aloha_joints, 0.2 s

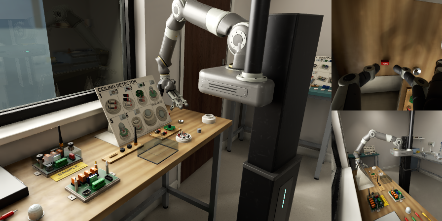R joints 4 66 -12 77 -2 52 137, 655 -133 63, -12 -2 -99, -97 -19 12, 36, tips 0 -31 176, 30 124 157, 0 28 178, -30 124 157. Torso joints 962. Base. Camera -462 858 550, 71 -62 -32, -66 -75 1
[0.068, 1.152, -0.203, 1.341, -0.036, 0.909, 2.389, 0.23, 0.000, -0.031, 0.176, 0.030, 0.124, 0.157, 0.000, 0.028, 0.178, -0.030, 0.124, 0.157, 0.962, 0.000, 0.000, 0.000]

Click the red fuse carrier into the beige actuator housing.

[0.070, 1.179, -0.203, 1.321, -0.030, 0.902, 2.391, 0.23, 0.000, -0.030, 0.175, 0.030, 0.124, 0.158, 0.000, 0.028, 0.178, -0.030, 0.124, 0.157, 0.962, 0.000, 0.000, 0.000]
